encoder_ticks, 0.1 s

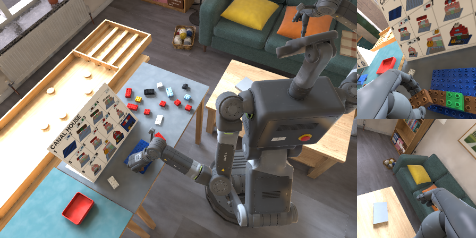R joints 100 47 -65 114 -106 101 -119, 452 -183 422, 0 0 -100, 100 0 0, 96, tips 15 -12 123, 21 106 124, 4 106 125, -13 107 122, -28 104 102. L joints -39 4 82 121 24 -79 31, -59 627 83, -1 0 -100, 6 -100 0, 25, tips 15 -27 124, 23 -67 125, 7 -67 125, -10 -41 57, -21 -41 52. Torso joints 314. Base. Camera -509 416 1207, 53 1 -85, -5 -100 -4
3188,2582,1309,3341,842,3192,696,96,15,-12,123,21,106,124,4,106,125,-13,107,122,-28,104,102,1604,2090,2983,3422,2325,1147,2395,25,15,-27,124,23,-67,125,7,-67,125,-10,-41,57,-21,-41,52,314,0,0,2048

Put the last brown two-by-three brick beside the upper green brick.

3188,2582,1309,3341,842,3191,696,96,15,-12,123,21,106,124,4,106,125,-13,107,122,-28,104,102,1571,2084,2952,3443,2424,1208,2283,11,18,-56,113,22,-52,120,6,-52,118,-10,-43,56,-21,-41,52,314,0,0,2048
